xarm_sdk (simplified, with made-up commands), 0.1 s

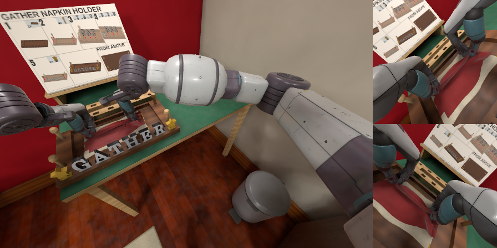R 714 118 49, -1 0 -100, 87 49 0, 0, tips 21 46 154, 30 66 155, 6 66 154. L 660 276 47, 0 0 -100, -100 1 0, 0, tips 21 -51 153, 30 -70 155, 5 -70 154. Base. Camera 257 -18 457, 65 -15 -75, -23 -97 0
right.set_servo_cartesian([713.6, 117.5, 49.5, -179.7, -0.1, 119.7])
right.set_gripper_position(0)
right.move_thumb(21.2, 46.4, 153.6)
right.move_index(30.3, 65.6, 155.4)
right.move_middle(5.6, 66.4, 153.9)
left.set_servo_cartesian([660.3, 276.2, 47.1, 179.9, -0.2, -90.4])
left.set_gripper_position(0)
left.move_thumb(21.3, -51.5, 153.2)
left.move_index(29.7, -69.6, 154.9)
left.move_middle(5.4, -70.2, 154.3)
base.move(0.0, 0.0, 0.0)

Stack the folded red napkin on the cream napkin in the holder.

right.set_servo_cartesian([716.6, 118.2, 51.0, -179.7, -0.1, 119.7])
right.set_gripper_position(197)
right.move_thumb(21.2, 32.8, 153.1)
right.move_index(29.7, 83.2, 155.8)
right.move_middle(5.7, 82.9, 154.6)
left.set_servo_cartesian([663.2, 277.5, 48.2, 179.9, -0.1, -90.4])
left.set_gripper_position(204)
left.move_thumb(21.4, -32.3, 153.1)
left.move_index(29.7, -83.7, 154.8)
left.move_middle(5.4, -83.1, 154.3)
base.move(-0.1, 0.1, 0.0)
